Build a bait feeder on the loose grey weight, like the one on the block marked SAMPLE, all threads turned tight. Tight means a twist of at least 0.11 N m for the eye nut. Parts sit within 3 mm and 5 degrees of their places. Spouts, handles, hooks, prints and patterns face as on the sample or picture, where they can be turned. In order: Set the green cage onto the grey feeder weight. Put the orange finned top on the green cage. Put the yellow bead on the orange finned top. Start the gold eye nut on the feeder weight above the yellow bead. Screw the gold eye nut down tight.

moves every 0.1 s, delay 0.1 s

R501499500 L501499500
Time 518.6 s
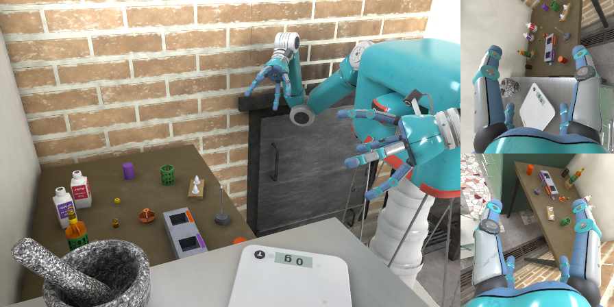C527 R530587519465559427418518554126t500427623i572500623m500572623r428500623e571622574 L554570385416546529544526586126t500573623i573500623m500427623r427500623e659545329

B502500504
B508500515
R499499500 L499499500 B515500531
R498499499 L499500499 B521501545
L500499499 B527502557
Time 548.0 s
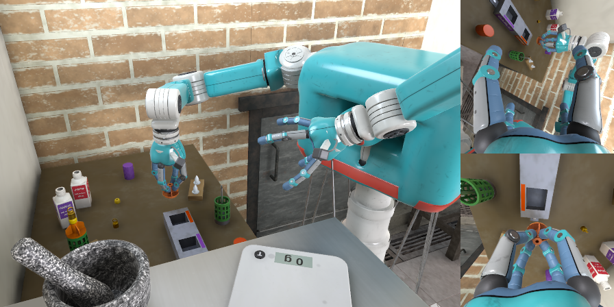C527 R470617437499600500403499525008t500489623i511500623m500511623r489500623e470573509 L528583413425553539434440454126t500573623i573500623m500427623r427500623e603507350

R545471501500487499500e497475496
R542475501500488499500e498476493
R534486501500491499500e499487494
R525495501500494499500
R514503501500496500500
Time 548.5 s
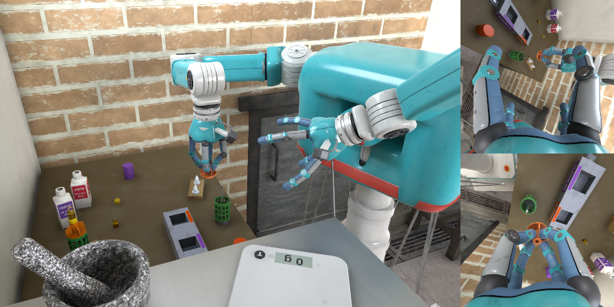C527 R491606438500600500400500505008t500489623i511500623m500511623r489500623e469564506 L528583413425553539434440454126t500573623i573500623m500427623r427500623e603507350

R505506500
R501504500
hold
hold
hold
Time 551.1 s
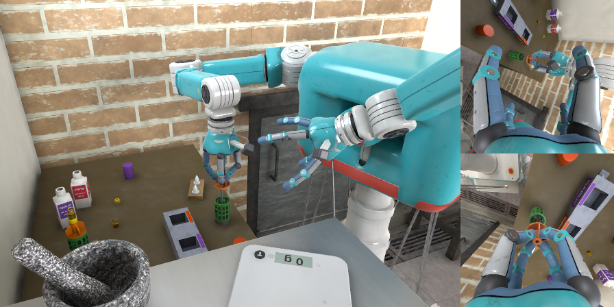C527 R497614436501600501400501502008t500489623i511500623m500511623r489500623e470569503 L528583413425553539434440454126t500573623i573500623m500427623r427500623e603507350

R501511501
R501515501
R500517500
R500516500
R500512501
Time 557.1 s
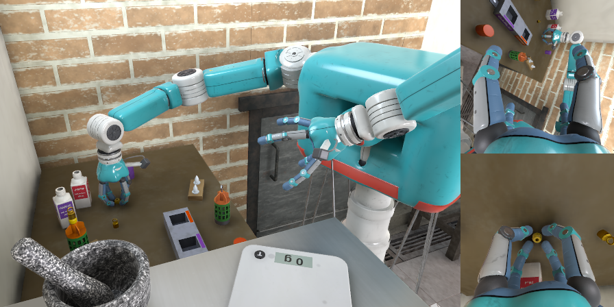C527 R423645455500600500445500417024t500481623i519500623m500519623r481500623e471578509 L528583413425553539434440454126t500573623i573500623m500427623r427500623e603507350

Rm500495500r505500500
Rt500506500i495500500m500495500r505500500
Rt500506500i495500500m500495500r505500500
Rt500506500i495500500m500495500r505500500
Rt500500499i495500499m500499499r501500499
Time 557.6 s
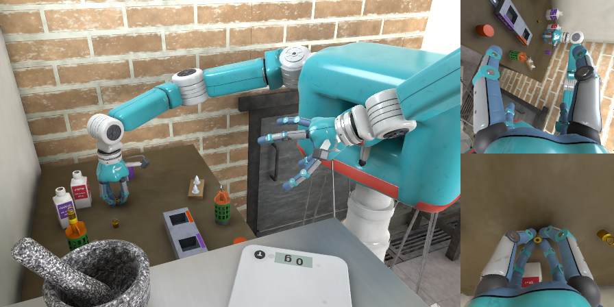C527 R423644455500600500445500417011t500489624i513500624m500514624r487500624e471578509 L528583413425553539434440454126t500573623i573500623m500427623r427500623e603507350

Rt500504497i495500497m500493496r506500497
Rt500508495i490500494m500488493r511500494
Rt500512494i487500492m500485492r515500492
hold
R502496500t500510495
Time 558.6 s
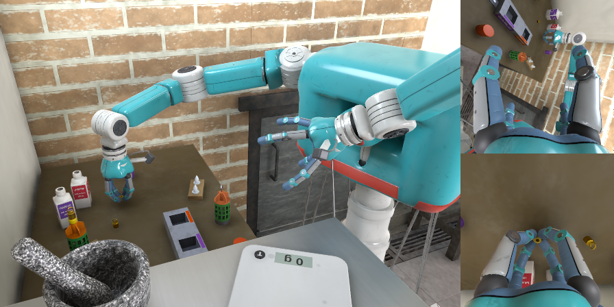C527 R429639453500600500457500410009t500490623i511500623m500513623r488500623e471576513 L528583413425553539434440454126t500573623i573500623m500427623r427500623e603507350

R530484491500482500500
R531484491500482500500
R531484491500481499500
R531483491500481499500
R531484491500481500500
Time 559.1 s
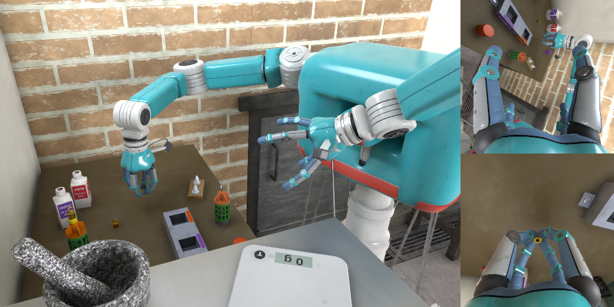C527 R446631448500600500491500400009t500490623i511500623m500513623r488500623e471572517 L528583413425553539434440454126t500573623i573500623m500427623r427500623e603507350

R531484491500481500500
R531484491500481499500
R531484490500481499500
R530484490501482500500
R531483490500482500500e498490491
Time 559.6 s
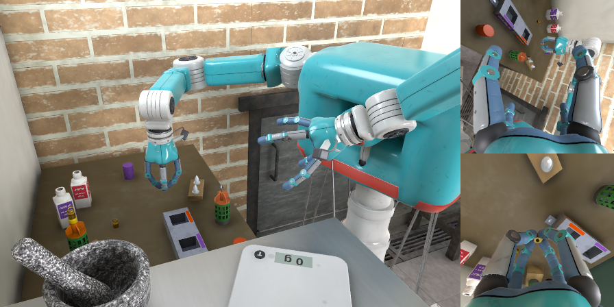C527 R463622443500600500527500404009t500490623i511500623m500513623r488500623e470569516 L528583413425553539434440454126t500573623i573500623m500427623r427500623e603507350

R531484491500481499500e499493492
R531484491500481499500e499495491
R531484491500481500500
R532484491500481500500
R531483490500482499500
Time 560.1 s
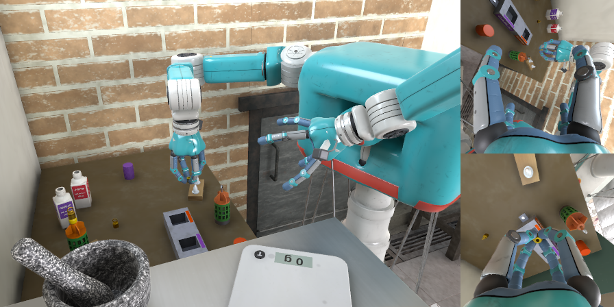C527 R480614438500600500560500420009t500490623i511500623m500513623r488500623e469566510 L528583413425553539434440454126t500573623i573500623m500427623r427500623e603507350

R531484491500482499500
R530486491500482500500
R528489492500483500500
R523495493500486500500
R516503495500490500500
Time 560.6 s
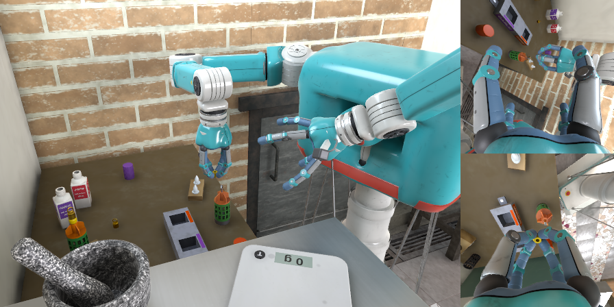C527 R495608434501600500582500443009t500490623i511500623m500513623r488500623e469564501 L528583413425553539434440454126t500573623i573500623m500427623r427500623e603507350

R509507498500495500500
R504508500
hold
R501501500
hold
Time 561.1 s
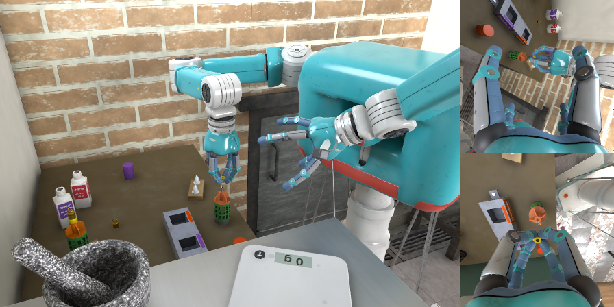C527 R497612433501600500585500447009t500490623i511500623m500513623r488500623e470566500 L528583413425553539434440454126t500573623i573500623m500427623r427500623e603507350

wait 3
R500498501500499500500
hold
R500499501500500500500
hold
R500500502i488500494m499486493r514500492
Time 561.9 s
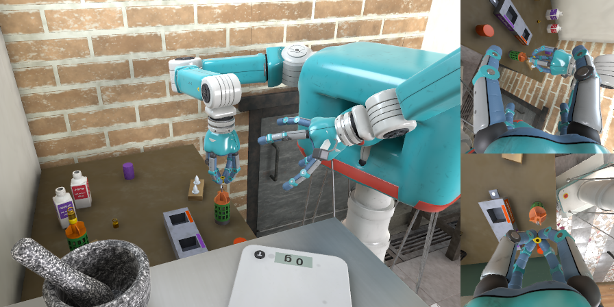C527 R497612433501600501585500447009t500490623i511500623m500513623r488500623e470566500 L528583413425553539434440454126t500573623i573500623m500427623r427500623e603507350

R500502505
R499504508m499486493
R499505509m499486493
R500505506m499486493
R500505503m499486493
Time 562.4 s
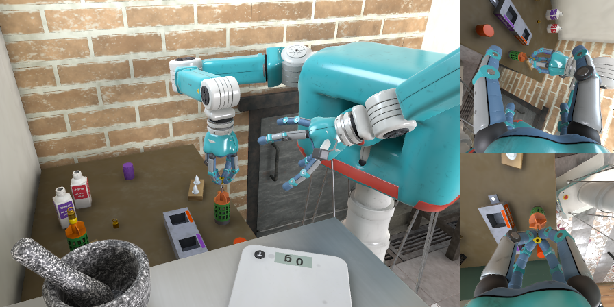C527 R496614436501600500585499447009t500490623i511500623m500513623r489500623e469568504 L528583413425553539434440454126t500573623i573500623m500427623r427500623e603507350

R500505501m499486493
R500504500m499486493
R500503500m499486493
Rm499486493
R501500501m499486493
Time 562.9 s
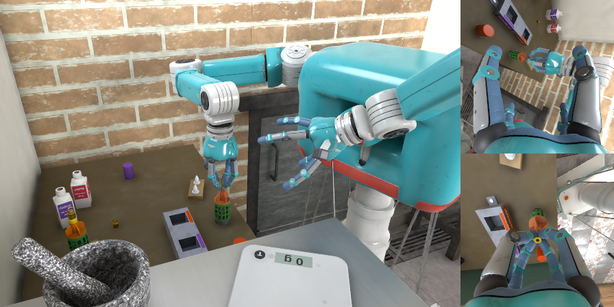C527 R496617436501600500585499447009t500490623i512500623m500513623r489500623e470569504 L528583413425553539434440454126t500573623i573500623m500427623r427500623e603507350

Rm499486493
Rm499486493
Rm499486493
Rm499486493
R501501500m499486493
R501504500m499486493
R500506501m499486493
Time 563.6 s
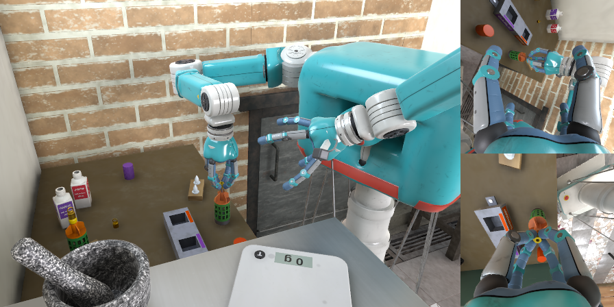C527 R496618436501600500585499447009t500490623i512500623m500513623r489500623e470570504 L528583413425553539434440454126t500573623i573500623m500427623r427500623e603507350

R500507501m499486493
R500506500m499486493
R501503500m499486493
Rm499486493
Rm499486493
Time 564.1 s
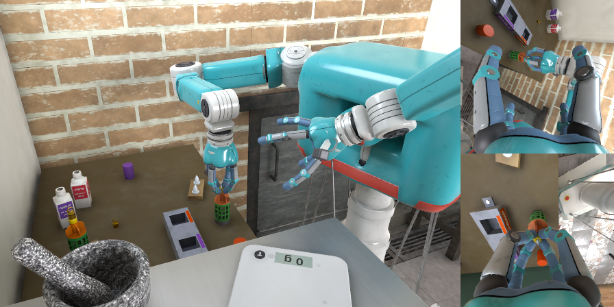C527 R496621436501600500585499447009t500490623i512500623m500513623r489500623e470571504 L528583413425553539434440454126t500573623i573500623m500427623r427500623e603507350

Rm499486493
Rm499486493
Rt500508496i490500495m499489495r511500495
Rt500503498i496500498m500496498r504500498
R500500501500499500500t500499500i501500500m500501500r499500500
Rt500498500i502500500m500502500r498500500
R500499500500500500500t500497500i503500500m500503500r497500500
R501495500t500496500i504500500m500504500r496500500
R501489500500498500500t500491500i508500500m500508500r492500500
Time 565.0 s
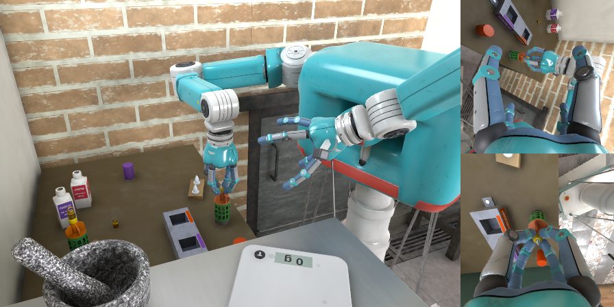C527 R496621436501600501585499447016t500486623i514500623m500516623r485500623e470571504 L528583413425553539434440454126t500573623i573500623m500427623r427500623e603507350

R498480500500494500500t500493500i506500500m500505500r494500500
R495474500500490501500
R486477500500486500500
R475484498500483500500
R463498497500482500500
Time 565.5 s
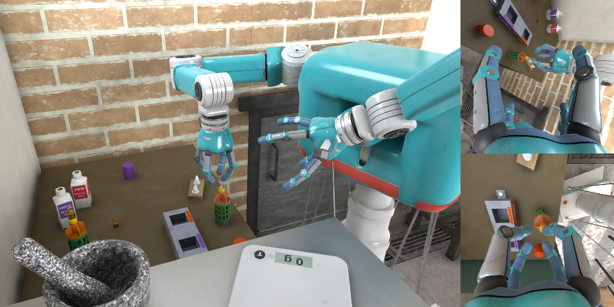C527 R490611436501600501594499467028t500479623i520500623m500521624r480500623e469565505 L528583413425553539434440454126t500573623i573500623m500427623r427500623e603507350

R455510496499482500500
R451516497499481501500
R450517497500481501500
R449517496500481501500
R451517496500481501500
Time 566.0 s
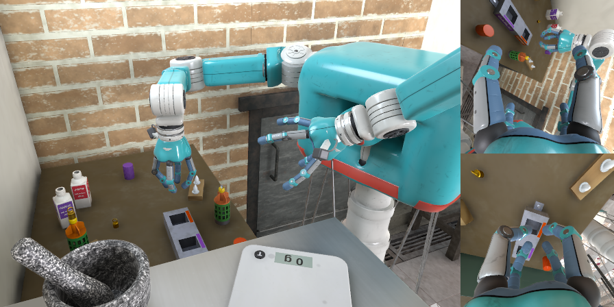C527 R463619433501600500600499501028t500479623i520500623m500521624r479500623e469568505 L528583413425553538434440454126t500573623i573500623m500427623r427500623e603507350

R450517496500480501500
R450517496500480501500
R453516496499482501500
R456516496499483501500
R464514497500486501500
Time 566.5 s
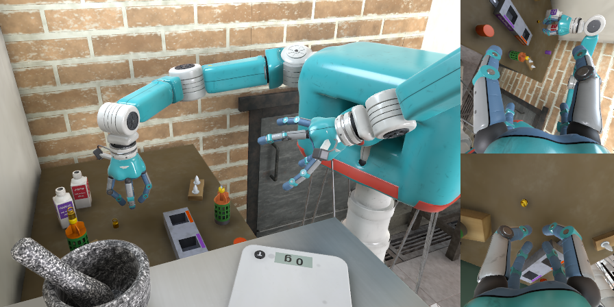C527 R436630430501600500594499535028t500479623i520500623m500521624r479500623e471572494 L528583413425553538434440454126t500573623i573500623m500427623r427500623e603507350

R475511498500490501500
R487508499500494501500
R496505500
R499503500
R500501500
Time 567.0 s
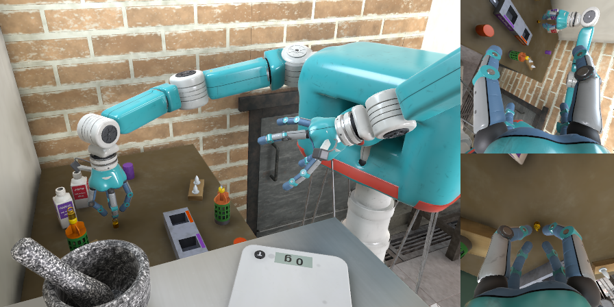C527 R429635429500600500590500544028t500479623i520500623m500521624r479500623e472574487 L528583413425553539434440454126t500573623i573500623m500427623r427500623e603507350

hold
R501499501
hold
hold
R501501500t500501500m500499500r501500500
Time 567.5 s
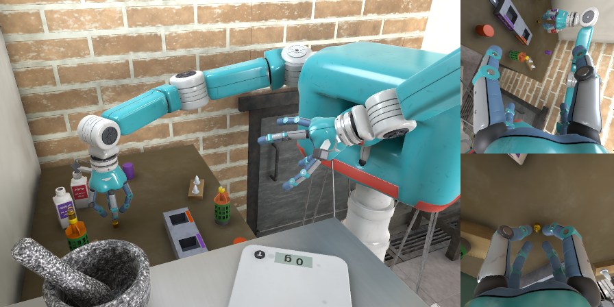C527 R429635429500600500590500544028t500479623i520500623m500521624r479500623e472574487 L528583413425553539434440454126t500573623i573500623m500427623r427500623e603507350

R501505500i499500500
R500511500
R500514500r501500500
R501514500
R501512501
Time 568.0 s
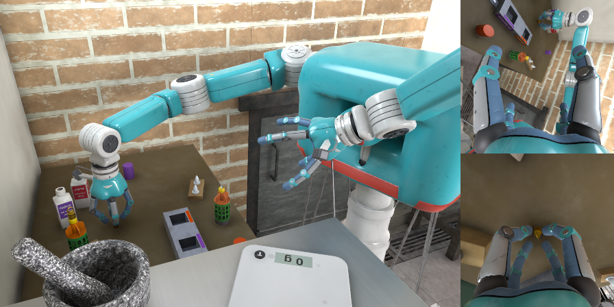C527 R429642429500600500590499544026t500480623i520500623m500520623r481500623e473577486 L528583412425553539434440454126t500573623i573500623m500427623r427500623e603507350

R500507501
R500503500
R501500500
hold
hold
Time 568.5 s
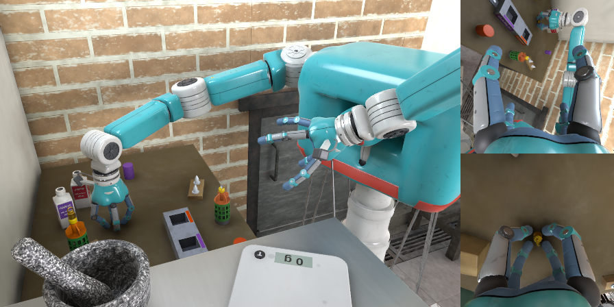C527 R429644429500600500590500544026t500480623i519500623m500520623r481500623e474578485 L528583413425553539434440454126t500573623i573500623m500427623r427500623e603507350

Rt500505500i496500500m500495500r504500500 L496501503t500496500i496500500m500504500r504500500
R500498501500499500500t500506500i495500500m500494500r505500500 L490504505t500488500i488500500m500512500r512500500
Rt500506500r505500500 L483510510t500488500i488500500m500512500r512500500
R501499500500501500500t500506500i495500500m500494500r506500500 L479516516500501501500t500490500i489500500m500511500r511500500
R501499500t500506500i495500500m500494500r505500500 L477522522t500493500i489500500m500511500r511500500
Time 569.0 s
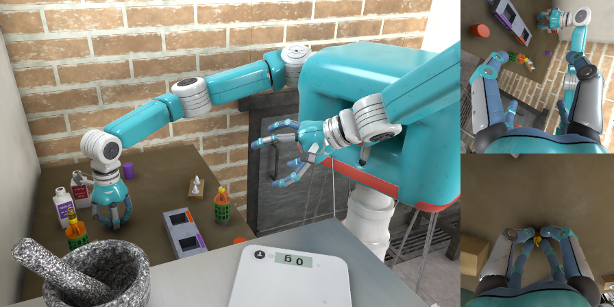C527 R429644429500600500590500544014t500487624i515500623m500514624r486500623e474578485 L521588417425553539434440454107t500560623i560500623m500440623r440500623e593512353

Rt500506500i495500500m500494500r506500500 L477527525500501500500t500495500i489500500m500511500r511500500
Rt500501499i495500500m500498499r506500499 L478531525t500495500i489500500m500511500r511500500
R501498501t500504498i497500498m500494497r504500498 L481533522500501500500t500495500i496500500m500504500r504500500
R502496501500499500500t500507496i492500495m500489494r509500495 L487536515t500493500i496500500m500504500r504500500
R505493501500498500500t500511494i487500492m500484491r513500492 L492538509500501501500t500497500i499500500m500501500r501500500
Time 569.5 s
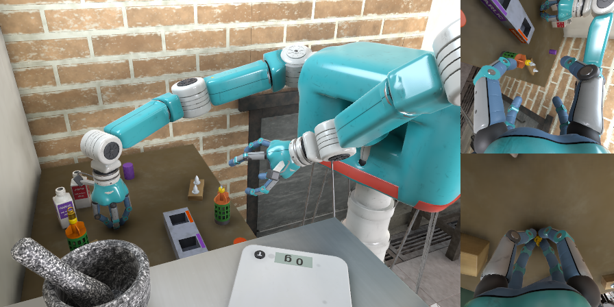C527 R429644429500600500590500545009t500490624i512500623m500512624r489500624e474578486 L510606428426553540433441455088t500552624i549500623m500451623r451500623e575528360

R514487501500495501500t500511494m500484491r514500492e494492517 L497539503t500499500i492500499m500508499r508500499e485538500
R523482502500491501500 L500541501499501500500t500500499i498500500m500502500r502500500
R532478504500486500500 L501537501
R540476505500483499500 L502531501500501500500t500494500i495500500m500505500r505500500
R544475505500482500500 L502523500t500497500i501500500m500499500r499500500
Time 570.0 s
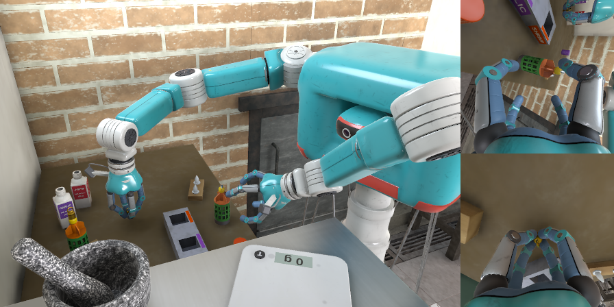C527 R443634431500600500579500562008t500490623i511500623m500512624r489500623e470573498 L509627429426553541433440457081t500549623i545500623m500455623r455500623e569548360

R545475505500482500500 L501514500
R545475505500482500500 L501505501
R546475504500481500500 Li502500500
R546474504500481499500 L501499500
R545475505501481499500 Lm500499500r499500500
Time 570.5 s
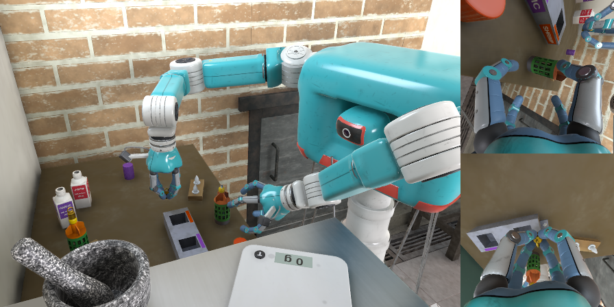C527 R467621434499600499553501585008t500490623i511500623m500512624r489500623e469568507 L509631429426553542433440457079t500547623i546500623m500454623r454500623e568553359

R545475505501481500500
R545475504500482500500e500487497
R543478504500483500500e500488494
R541482504500484500500e500491492
R533491504501487499500
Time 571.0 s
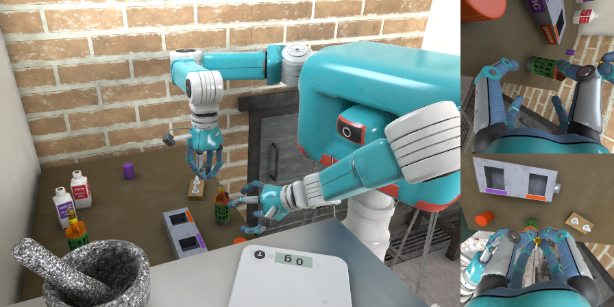C527 R491609436498600499521501598008t500490623i511500623m500512624r489500623e469562506 L509631429426553542432440457080t500547623i546500623m500454623r454500623e568553359

R523498503501490499500
R513504502500494500500
R505507501
R502505500
hold
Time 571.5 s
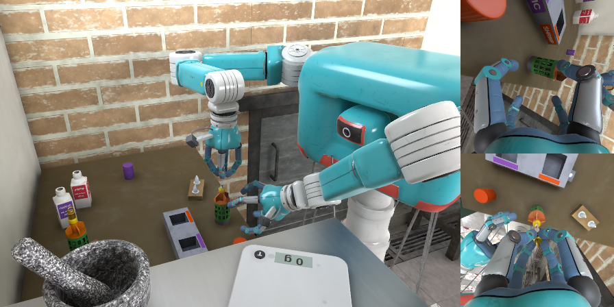C527 R498611437499600500511500599008t500490623i511500623m500512624r489500623e469563504 L509631429426553541433440457080t500547623i546500623m500454623r454500623e568552359

hold
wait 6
R499501500 L497499502
R498504499 L494500504
R498506498 L489502506
R498506498 L485503508
